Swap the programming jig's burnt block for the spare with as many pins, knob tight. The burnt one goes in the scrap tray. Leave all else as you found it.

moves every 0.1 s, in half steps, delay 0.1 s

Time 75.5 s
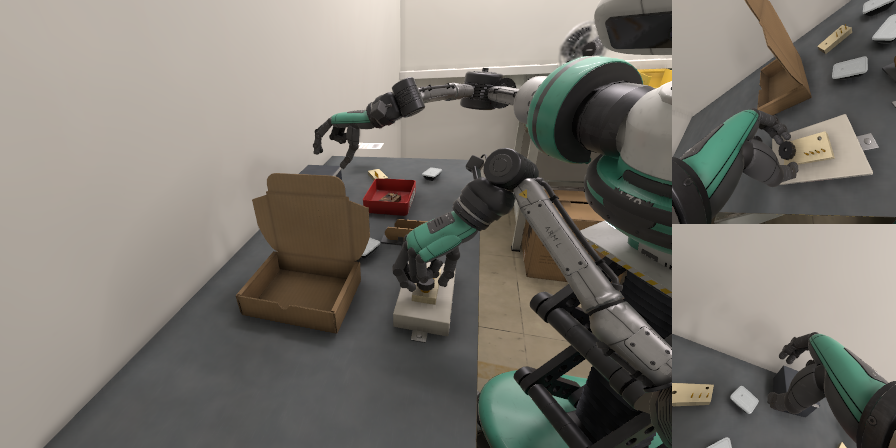C529 R492573458457590509421458545056t515511625i524582626m507582625r490540566l479540559e594551502 L530600371500600500600500493034t516479624i524429625m506429626r490460566l479461560e583590297

Lt500497500i500505500m500506500
Lt500496500i500502500m500501499
Lt500496500i500499500m500500499
Lt500496500
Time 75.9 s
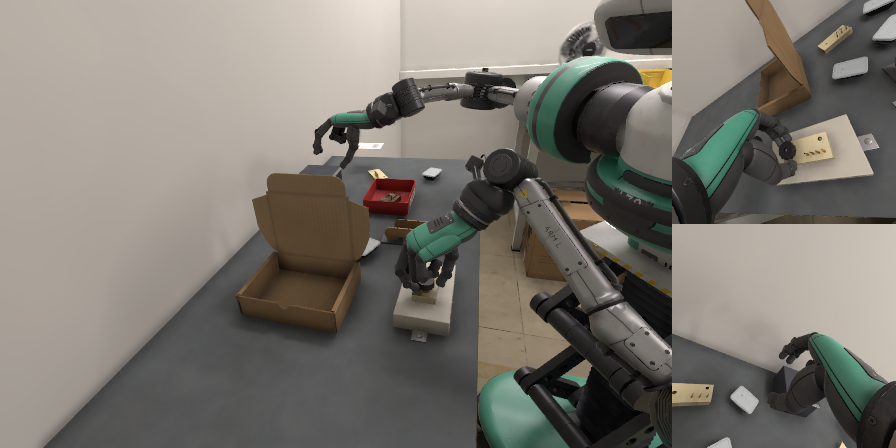C529 R492573458457590509421458545056t515511625i524582626m507582625r490540566l479540559e594551502 L530600371500600500600500493027t515475624i524433626m506433626r490460566l479461560e583590297

Lt500496500
Lt500501500i500501500
Lt501489497i499507498m500506498r500499499l500499499
Lt502481494i498511497m499510496r500500497l500500497
Lt502483495i499509498m500509497l501500497
Lt502481494i499510498m500509497r500500497l501500497
L500498500500504500500t503478492i498511497m500511496r500500497l501499497
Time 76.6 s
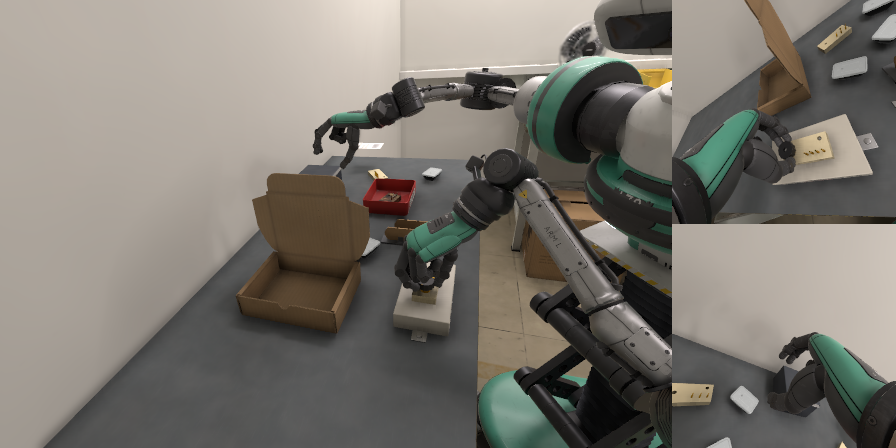C529 R492573458457590509421458545056t515511625i524582626m507582625r490540566l479540559e594551502 L530600371500600500600500493022t515471624i524434625m506433625r490460563l479461557e583590297

L500498500500512500500t503477492r500500497
L500498500500522500500t503476491i498513496m499512495r500500497l500500498
L500498500500530500500t503475491r500500497l500500498
L502498500500532500500m500512496l500500498
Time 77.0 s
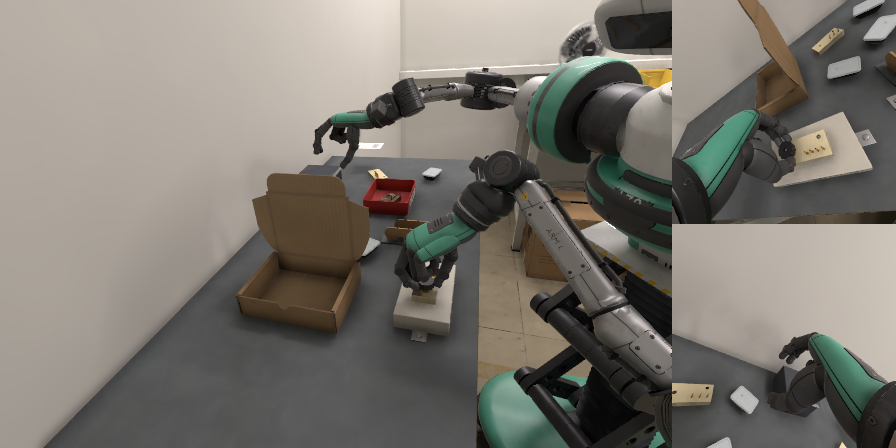C529 R492573458457590509421458545056t515511625i524582626m507582625r490540566l479540559e594551502 L530600371500600500598500482021t516470624i524434625m506434624r490460560l479460554e584590295

L502498500500534500500t501474491i498514496r500499498l500499498
L501498502500536500500t500471489i498515495m500513495
L501500502500536500500t499468486i497517494m500515493
L503500503502538500500t497469486m500514494r499499499l500499499e507492479
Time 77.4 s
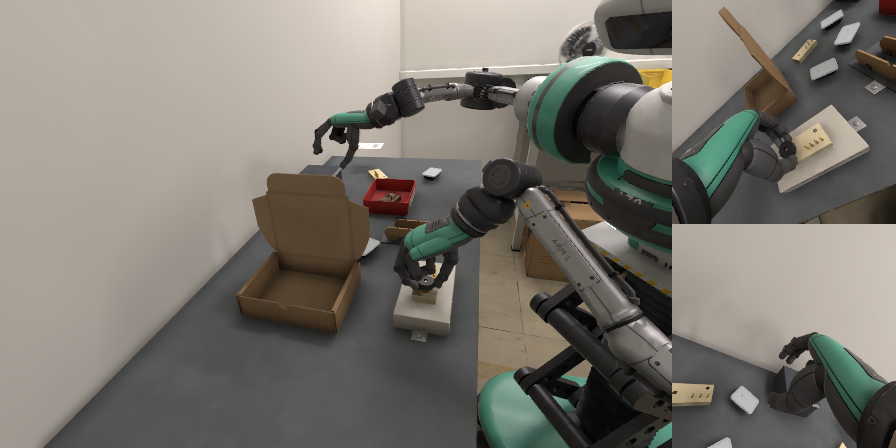C529 R492573458457590509421458545056t515511625i524582626m507582625r490540566l479540559e594551502 L530600370500600500591500460020t520470624i524434625m505435625r491459557l479459552e586590291

L503498503502534500500i497518494
L503498503500526500500t495469487r499499499
L503498505500520500500
L502498500500496500500t493470487r500498499
